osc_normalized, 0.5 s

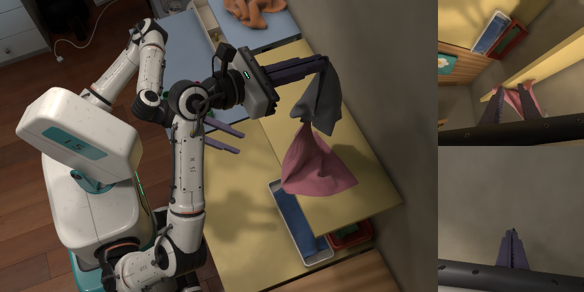R 573 -123 785, 98 7 -21, 7 -100 0, 2. L 429 -28 411, 72 -44 -53, 62 75 22, 33. Base. Camera 267 -600 1515, 9 46 -88, 93 -35 -9

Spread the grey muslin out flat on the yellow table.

[-0.215, -0.092, -0.035, -0.011, 0.122, 0.002, 1.00, -0.107, 0.325, -0.412, 0.123, 0.143, -0.390, 0.44, 0.000, 0.000, 0.000]
